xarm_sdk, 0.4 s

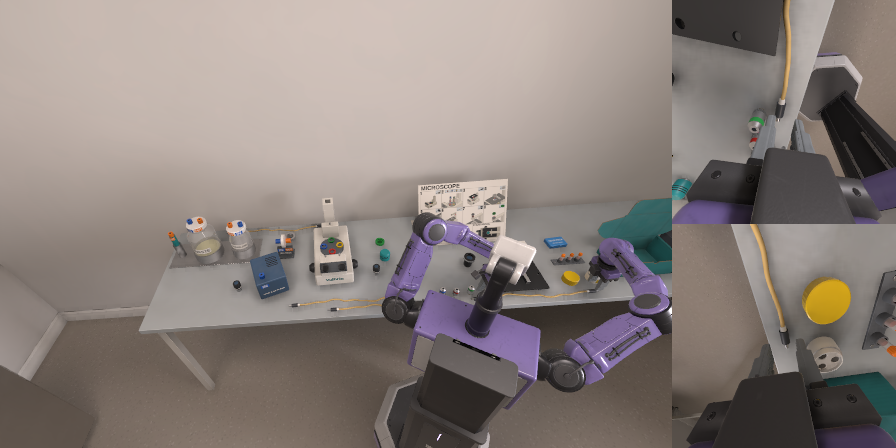R 598 -408 60, 7 -12 -99, 86 51 0, 34. L 363 -13 59, -7 12 -99, -86 -51 0, 25. Base. Camera -555 96 1185, 63 38 -68, 47 -88 -6
right.set_servo_cartesian([598.3, -407.9, 60.1, 179.9, 8.1, 120.7])
right.set_gripper_position(307)
left.set_servo_cartesian([363.3, -13.0, 59.2, 179.9, 8.1, -59.4])
left.set_gripper_position(226)
base.move(0.0, 0.0, 0.0)

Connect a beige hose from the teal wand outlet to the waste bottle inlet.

right.set_servo_cartesian([600.7, -409.3, 8.5, 179.9, 8.1, 120.2])
left.set_servo_cartesian([369.0, -12.6, 8.6, 179.8, 8.2, -60.3])
base.move(0.1, 0.0, 0.0)
